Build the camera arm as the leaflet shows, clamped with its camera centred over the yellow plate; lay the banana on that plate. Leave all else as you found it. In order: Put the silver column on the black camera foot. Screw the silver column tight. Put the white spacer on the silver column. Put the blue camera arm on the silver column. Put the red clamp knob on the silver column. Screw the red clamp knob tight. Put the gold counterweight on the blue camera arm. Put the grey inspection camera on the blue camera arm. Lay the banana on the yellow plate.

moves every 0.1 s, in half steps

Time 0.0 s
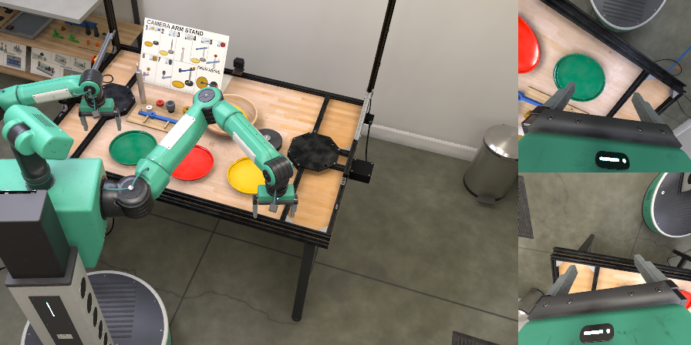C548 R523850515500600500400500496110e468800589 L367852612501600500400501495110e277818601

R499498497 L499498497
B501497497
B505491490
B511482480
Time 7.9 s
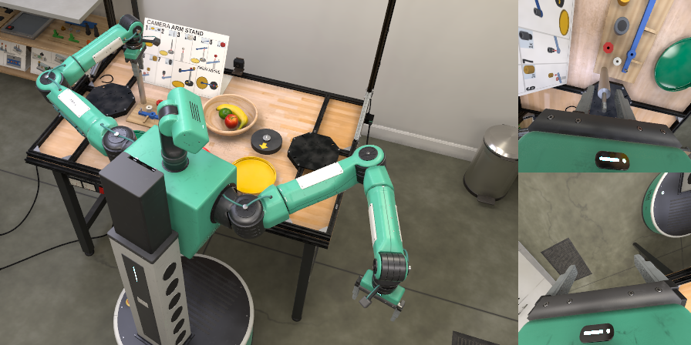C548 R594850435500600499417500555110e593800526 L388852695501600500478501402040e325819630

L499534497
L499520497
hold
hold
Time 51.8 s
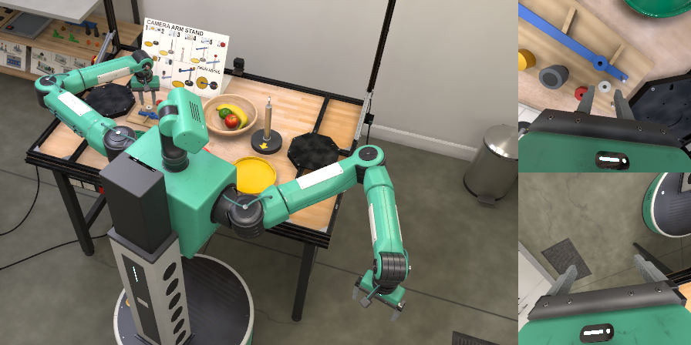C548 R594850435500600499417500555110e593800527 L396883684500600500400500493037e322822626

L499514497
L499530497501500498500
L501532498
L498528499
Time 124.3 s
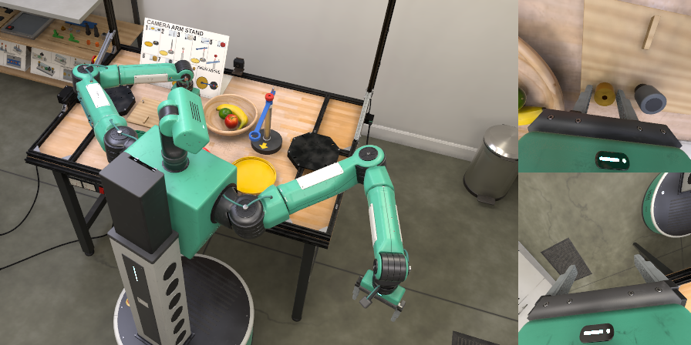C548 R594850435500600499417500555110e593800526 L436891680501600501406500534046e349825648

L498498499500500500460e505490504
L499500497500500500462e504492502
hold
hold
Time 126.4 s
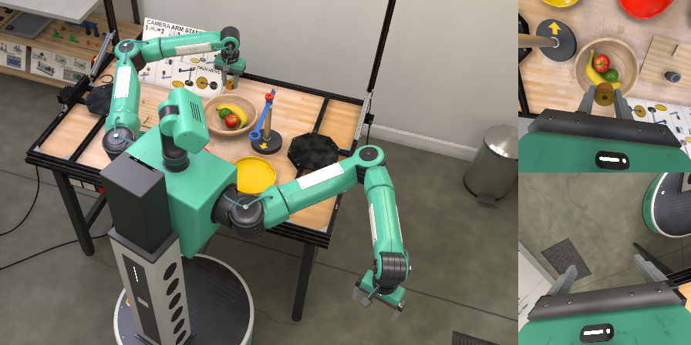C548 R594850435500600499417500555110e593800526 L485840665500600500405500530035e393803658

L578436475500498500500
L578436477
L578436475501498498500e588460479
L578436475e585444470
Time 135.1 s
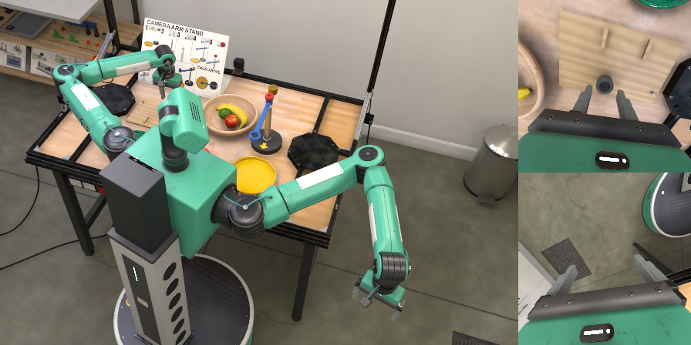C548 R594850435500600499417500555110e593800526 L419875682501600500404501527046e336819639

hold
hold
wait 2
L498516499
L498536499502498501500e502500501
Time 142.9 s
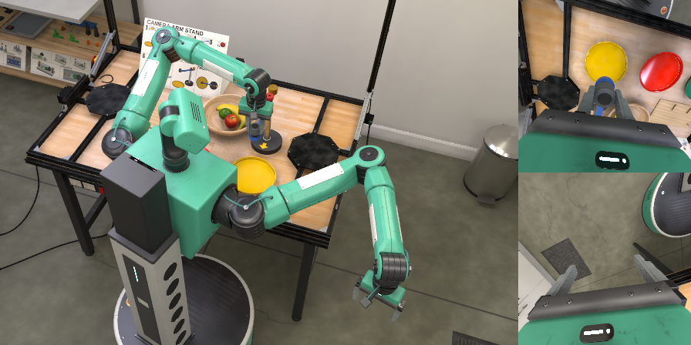C548 R594850434500600499417500555110e593800526 L507831593501600500404501526036e429780645

hold
L498500499
L498508499
L496516498
L496516498e502502501
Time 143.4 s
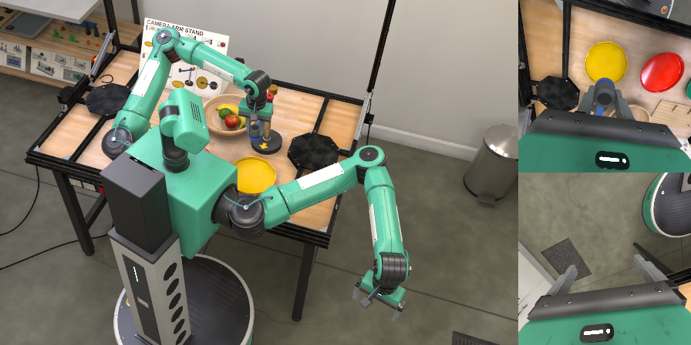C548 R594850434500600499417500555110e593800526 L507834593501600500404501526036e430781645

L497510501
L498504499
hold
hold
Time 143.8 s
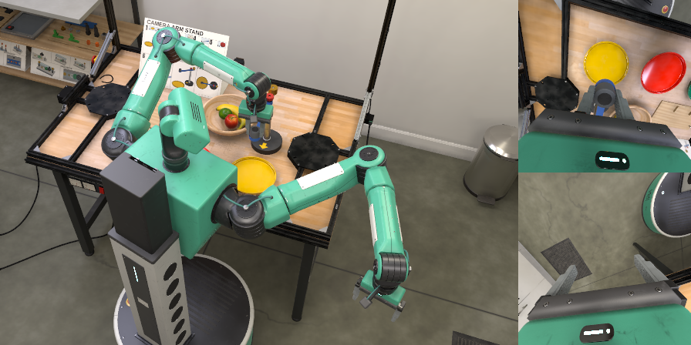C548 R594850434500600499417500555110e593800526 L507835593501600500404501526036e430781645

L496500500500500500512
hold
hold
L498498499
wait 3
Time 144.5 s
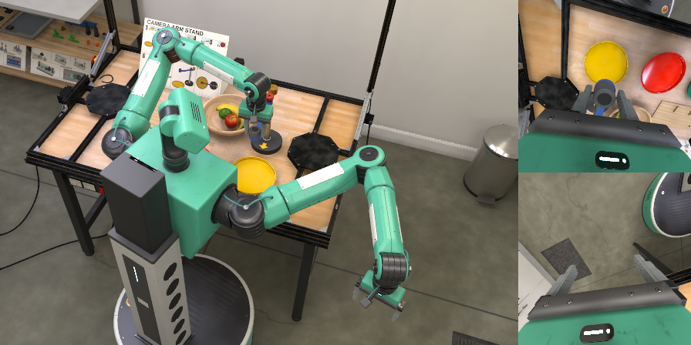C548 R594850434500600499417500555110e593800526 L507835593501600500404501526048e430781645

L496470498
L497444501500498500495
L493442510502490501500
L491456520502480501500
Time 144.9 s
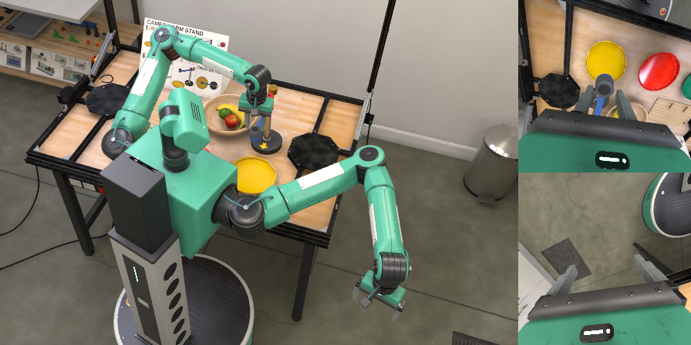C548 R594850434500600499417500555110e593800526 L507827593501600500403500523043e428777644

L491476526503472503500
L491496526505466504500
L491506526505464504500
L490510528503464503500e487490499
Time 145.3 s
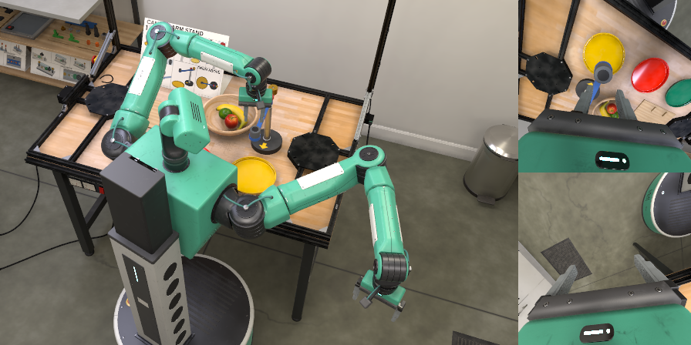C548 R594850435500600499417500555110e593800527 L505824599498600502400498502043e425775643

L488512532503464503500
L488512532505462502500
L489512530505464502500
L489510530505464504500
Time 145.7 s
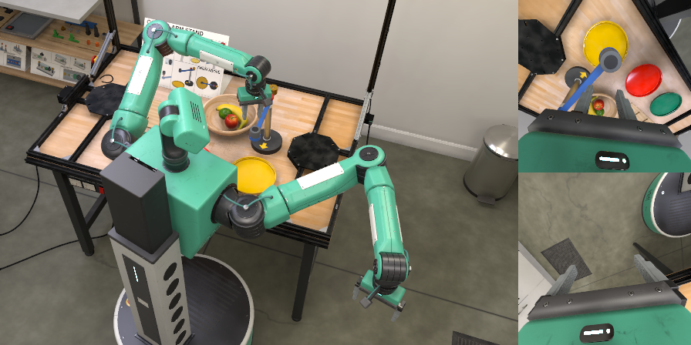C548 R594850434500600499417500555110e593800526 L503827607494600504405496470043e422773643

L489512530505464504500
L489512530505464504500
L487512529505464504500
L487512529504464502500
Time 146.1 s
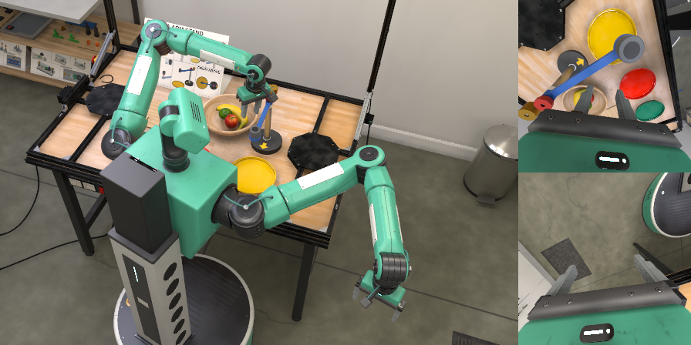C548 R594850434500600499417500555110e593800526 L502830614489599505417494445043e420773644

L489512530504464502500e495494498
L489512530505464504500
L490510528505464504500
L490510528505464504500
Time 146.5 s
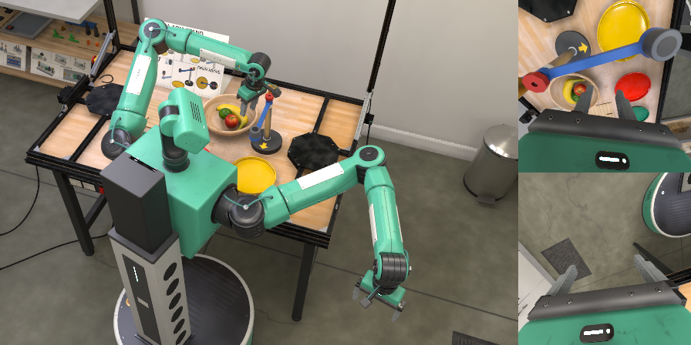C548 R594850434500600499417500555110e593800526 L500833620485599504436494424043e419772644

L489512530505462504500
L489512530505464502500
L489512530505464502500
L490512528503464503500
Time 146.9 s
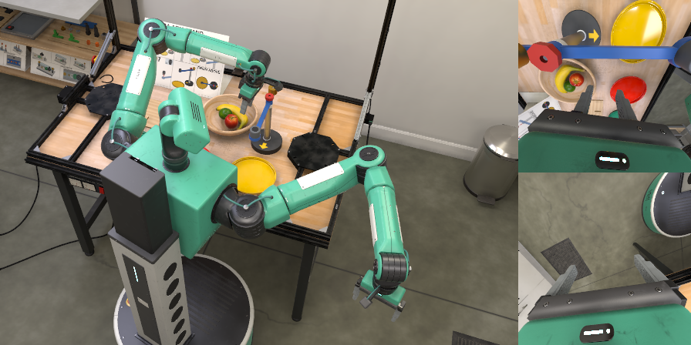C548 R594850434500600499417500555110e593800526 L498836627482598503460495408043e417772644

L488512527503464503500
L489512530505464504500e498498499
L490512528505464504500
L491510526505464502500
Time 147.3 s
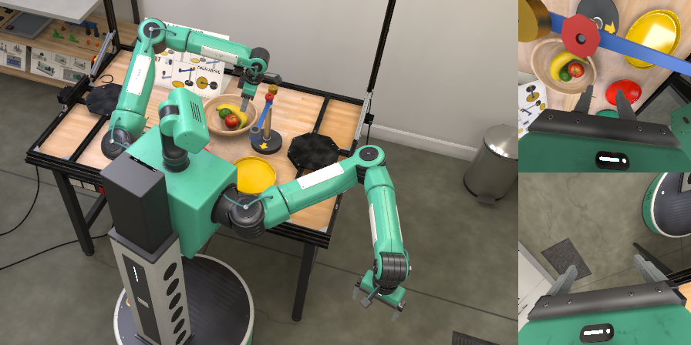C548 R594850434500600499417500555110e593800526 L496839634478598499488497401043e417772645

L490512528505464502500
L489512530503464503500
L490512528501464503500
L491512526498464504500
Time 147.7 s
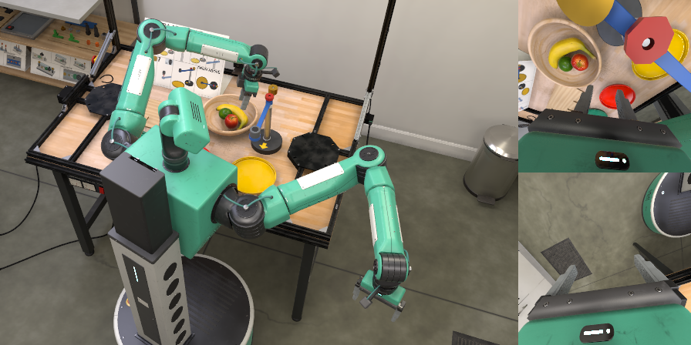C548 R594850434500600499417500555110e593800526 L495843640476597495516499401043e415774646

L491512526497464503500
L491512526495464502500
L491512526495464502500e495510507
L491512525496464500500
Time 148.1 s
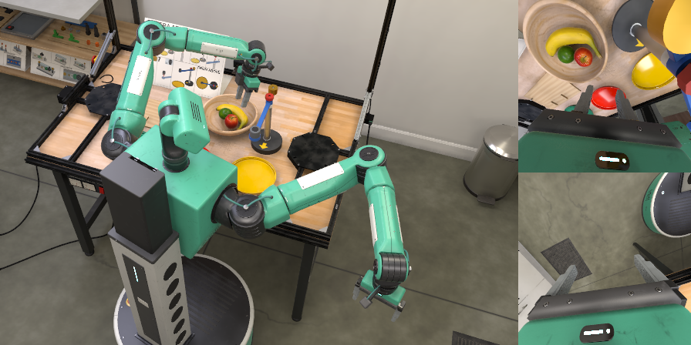C548 R594850435500600499417500555110e593800526 L493846646477596484543496410043e414776647

L491510526497464501500
L491512526497464503500
L492512527495464502500
L492512527495464502500
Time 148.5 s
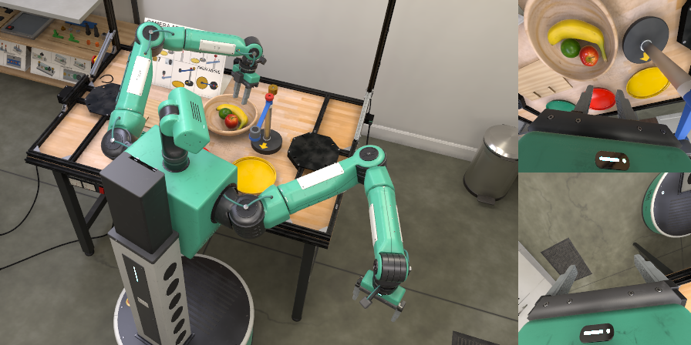C548 R594850434500600499417500555110e593800526 L492848653481595475567494426043e412779649

L492512527495464502500
L492512527495464502500
L492512527495464502500
L492512527497464503500e496510505
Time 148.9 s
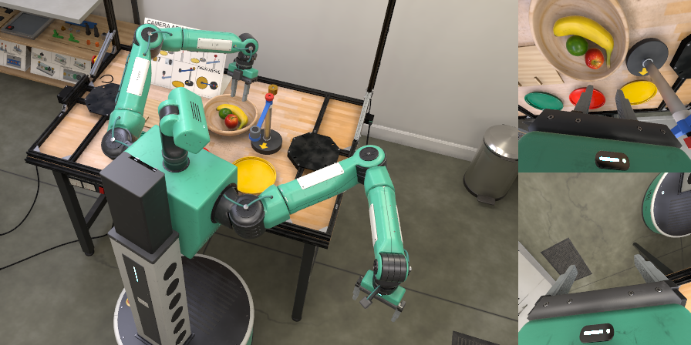C548 R594850434500600499417500555110e593800526 L491851659488593467585493448043e410783651

L494512528497464503500e497508503
L494510528496464500500
L494512528496464500500
L492512529497462503500
